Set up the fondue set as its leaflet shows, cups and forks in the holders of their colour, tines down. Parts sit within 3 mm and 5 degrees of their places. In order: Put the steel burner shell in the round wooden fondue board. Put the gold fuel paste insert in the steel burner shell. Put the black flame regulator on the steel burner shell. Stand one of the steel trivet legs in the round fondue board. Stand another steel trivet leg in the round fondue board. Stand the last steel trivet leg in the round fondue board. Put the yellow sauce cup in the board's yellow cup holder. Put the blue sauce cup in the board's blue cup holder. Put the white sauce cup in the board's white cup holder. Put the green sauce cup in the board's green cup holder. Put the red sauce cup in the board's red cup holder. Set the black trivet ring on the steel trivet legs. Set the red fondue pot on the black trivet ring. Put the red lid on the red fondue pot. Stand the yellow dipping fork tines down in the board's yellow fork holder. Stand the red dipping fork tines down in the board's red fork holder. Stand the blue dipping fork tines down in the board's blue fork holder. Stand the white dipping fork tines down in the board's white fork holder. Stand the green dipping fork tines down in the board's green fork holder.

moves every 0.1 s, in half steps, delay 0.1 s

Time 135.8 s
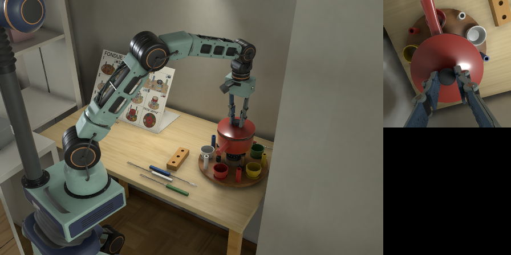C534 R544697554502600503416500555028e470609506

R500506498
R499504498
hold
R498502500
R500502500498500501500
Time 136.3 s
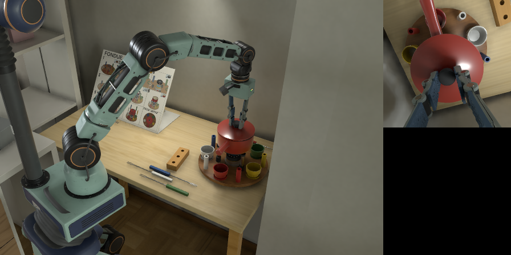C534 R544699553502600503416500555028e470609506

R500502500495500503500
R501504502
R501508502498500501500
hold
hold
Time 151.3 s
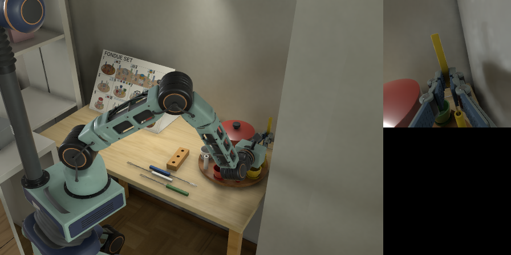C534 R572710544553512584584500446011e490627477

hold
hold
R501500502502500500513
hold
hold
hold
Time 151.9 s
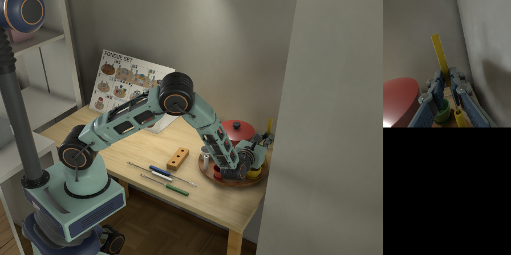C534 R572710545553512584584500446023e491627477

hold
hold
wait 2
R491498485
R482494475498498500500
R479478476491492504500
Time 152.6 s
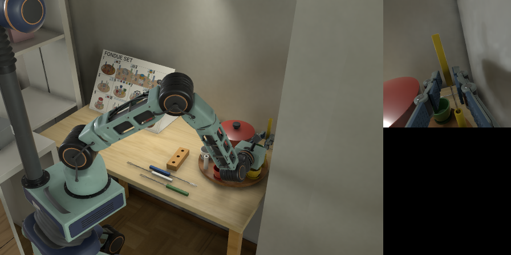C534 R570710542553512584585500447024e489626476

R483460487485484509500
R478448499479478509500
R470448505475476510500
R459454515473476510500
R455462522473476510500
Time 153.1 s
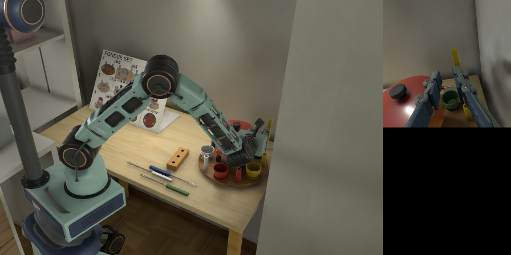C534 R563698542535532588593498463024e477612479

R453470530473474508500
R452476535473474508500
R454482542474476506500
R459488548472476503500
R464494553473476501500
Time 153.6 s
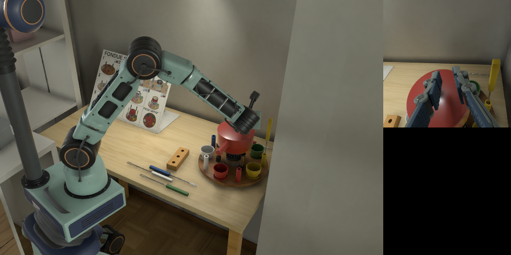C534 R550692552513556582599498486024e468604488

R468496556473476501500
R471496559471474499500
R477500560471474499500
R483506562472476497500
R487508563474476496500
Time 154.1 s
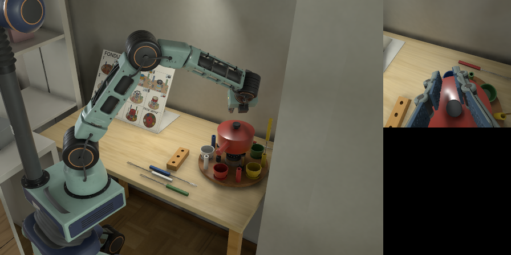C534 R543691567496576565599497510024e468606500

R493510562475476494500
R499514562473476493500
R505518563473476491500
R508524560474476489500
R513530555476476488500
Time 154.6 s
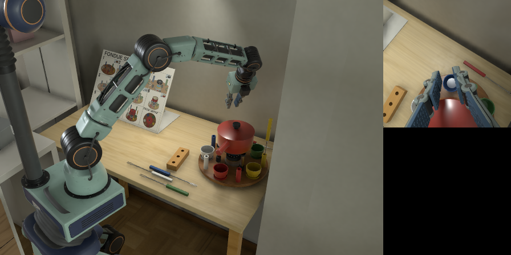C534 R543696584489590542594495534024e474616517

R518534552476476488500
R522540545477476486500
R523546541477476484500
R522548534478476482500
R524554527480476483500
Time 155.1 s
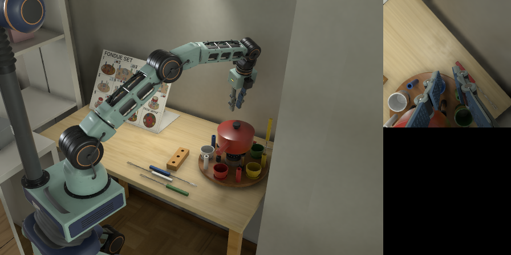C534 R549706596495598519583494556024e480636534

R524558520480476481500
R521560515480476481500
R516560512481476479500
R515564508483476479500
R513566507485476478500
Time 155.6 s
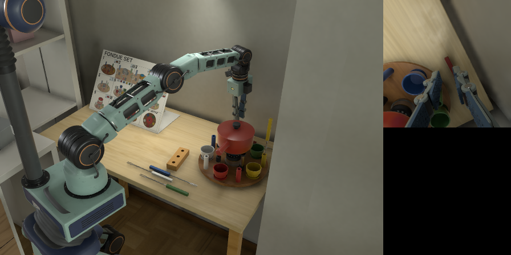C534 R554723600510599501567493574024e478649544

R509570504484478480500
R506558501489484485500
R504544499495490488500
R502522500498494493500
hold
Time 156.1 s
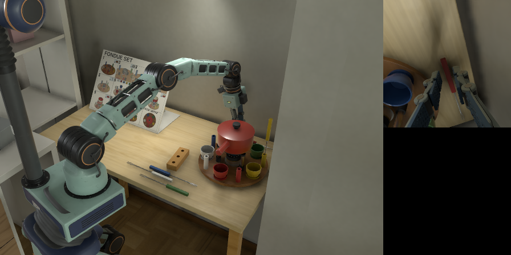C534 R556736600523597494555492583024e474649549

hold
hold
R500510498
R500520498
R500532498
R502536500500500498500
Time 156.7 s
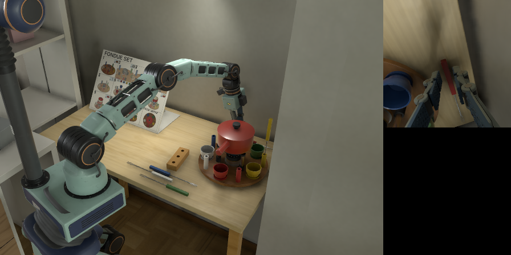C534 R556739600523597494555492583024e474651549

R502530500
R500520500
R500510500
R500504500
hold
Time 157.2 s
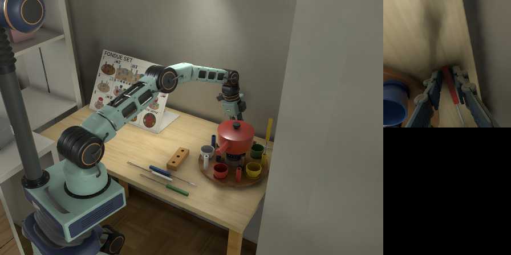C534 R556745600524597494555491583024e474653550

R500502500500500500476
hold
hold
hold
hold
hold
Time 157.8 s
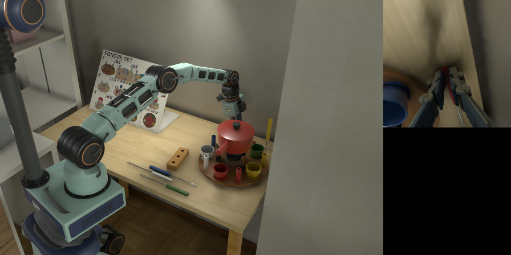C534 R556745600524597494555492583011e474653550

hold
hold
R498482500502502500500
R496462501501502502500
R487436503503506505500
R479418503506510510500
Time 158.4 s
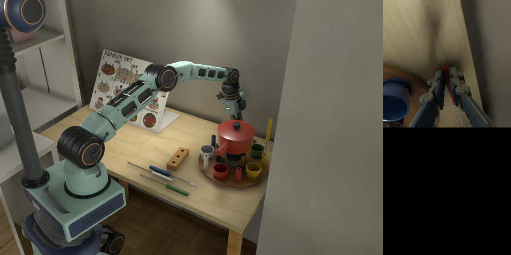C534 R555740600523597495556491583011e473648549

R473402500507514512500
R472398497507516512500
R472400495507516512500
R473394491509518513500
R477396484511518515500
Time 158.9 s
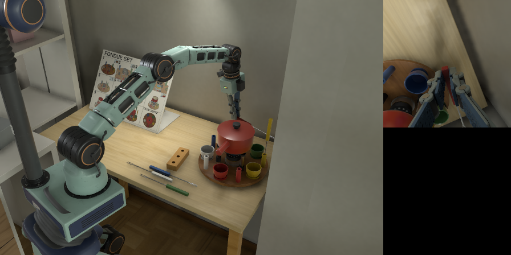C534 R548713600513599500567491573011e471635543

R477398478511520515500
R477402469513522514500
R479406462515524514500
R480414448517526515500
R483422436518526517500
